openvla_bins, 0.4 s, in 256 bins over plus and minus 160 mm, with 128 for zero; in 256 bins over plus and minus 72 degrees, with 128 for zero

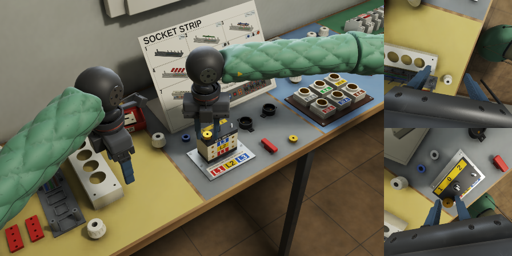R 40 15 939, 5 74 67, 100 -1 -7, 33. L -161 84 801, 5 74 67, 55 54 -64, 80. Camera 747, -5 -74 -67

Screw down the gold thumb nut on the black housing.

128 128 128 123 64 71 77 128 128 128 128 128 128 185
